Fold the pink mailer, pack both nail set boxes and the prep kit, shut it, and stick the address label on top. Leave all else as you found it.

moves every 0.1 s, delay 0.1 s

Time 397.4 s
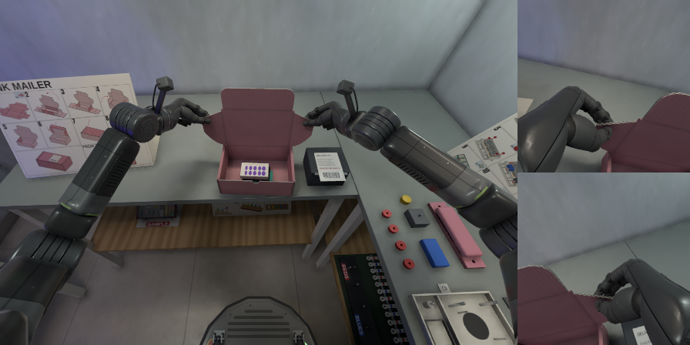C551 R537599378433564538549500587000t514539624i523550624m505552626r490543556l478542551e610582280 L462599382570564530539500408000t514461623i522450625m505447625r490459557l478459551e401599281 E500550

R496502491499522500500 L503502491499478500500r500498499
R494502490499522500500m500482490e477515509 L504503490499478500500
R492502489499523500500e473514512 L506503488499478501500
R489502488499521500500 L510503487499479501500
R484502486499517500500 L514503486499482500500
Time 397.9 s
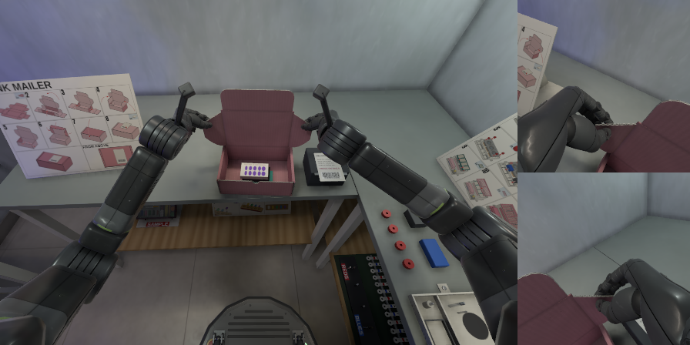C551 R535599374454564562580500560000t513540623i522550625m505554627r489543556l478542551e599591284 L463599378553564556572501431000t512461623i522451624m501447625r490457556l478458551e413609279 E500550

R479501487499513500500m499481488 L519502487499487500500
R475501490499507500500 L523502489499493500500
R476503491501504499500t504525489m499484490 L523504490501497500500e516504500
R479506488505502498500t502525489i498487494m499486492 L520507487505498502500i497515493m503509495
R483511483509501497500 L515511483509499503500t502475489i497517493m503507497
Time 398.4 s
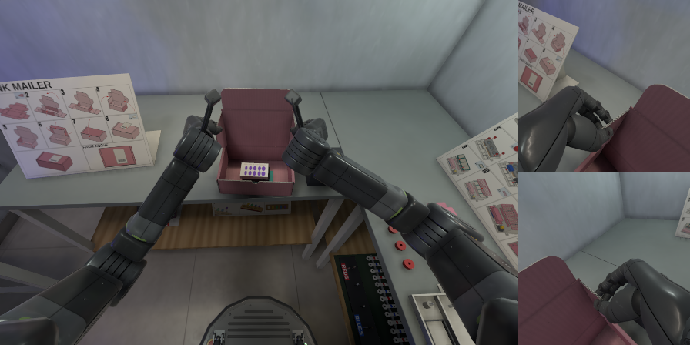C551 R527600369467562571590498544000t517538624i522553625m506550625r489543556l478542551e585596289 L471600371541562566584502446000t516462624i522447626m502452623r490457556l478458551e425613279 E500550

R488515479512500495500t499527488i498487494e500512489 L510515480512500504500
R491518478514499495500e504512486 L506517479514501504500t498475489i501519492m501506497
R492520479514499495500 L504519480515501503500
R493522481513499495500 L504521482515501503500
R494524482513499495500t498525488m500488493 L504522483515501503500t495476489i500518492
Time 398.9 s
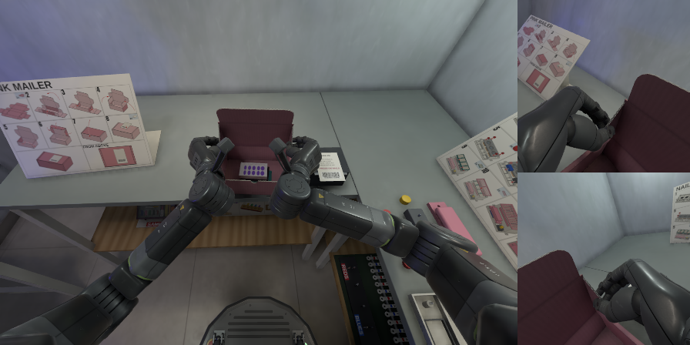C551 R524605359475545586590479537000t518539624i522555625m505550625r489543556l478542551e585603284 L472606362534546582585521452000t519461624i520446626m506450624r490457556l478458551e422620265 E500550

R495526485514500496500e496519478 L504523485515501503500e492505475
R496528487515500496500t497525488i498483493e492520477 L504525487516500503500e495504480
R495528489515500496500e490518480 L504526489516500503500t492476488i496517492m500504498
R496528490515501496500t495525488i498486494e487517481 L504527491516500503500
R496524493512500497500e488514484 L504521493513501502500t491476488i497517492m500502499
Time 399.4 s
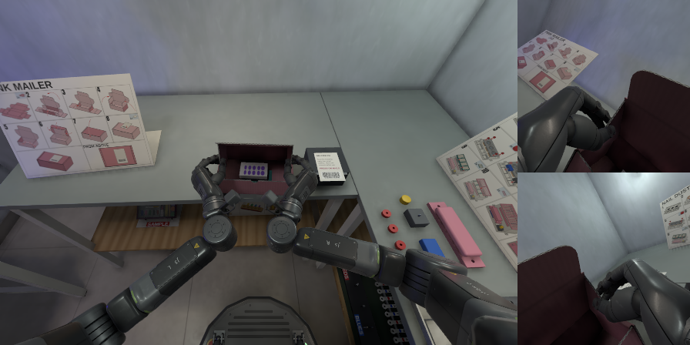C551 R524616353481520596589463525000t519539624i523555626m507549625r489543556l478542551e583612273 L471617355530520593586538464000t519461624i520446626m506452623r490457556l478458551e419623252 E500550

R496513497t494525488i497484493 L503512497506501501500t493476489i500520491m500504499
R496505499
Lt493476489i501519492m499505498
R496503500t493524489i497486495m498489494 Lt490476488i497517493m499503498
hold
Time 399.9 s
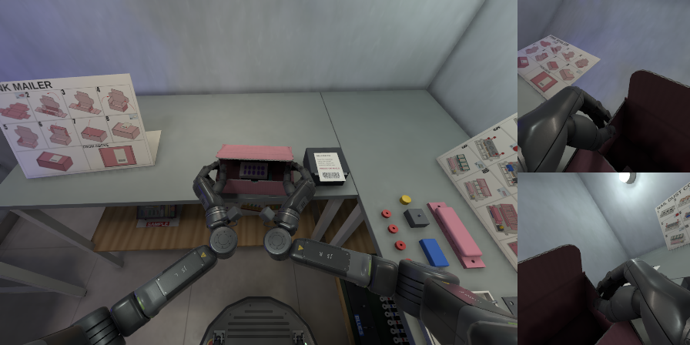C551 R524620351482511598589459521000t519539624i524556626m507549625r489543556l478542551e580615269 L471621354529512595586541469000t520461624i524446626m506453623r490457556l478458551e420624250 E500550

Rt492525488i496484494m498490494 Lt488476488m500501499
Li494515494
hold
Rt490525488i498483493
Lt488477488i496518492
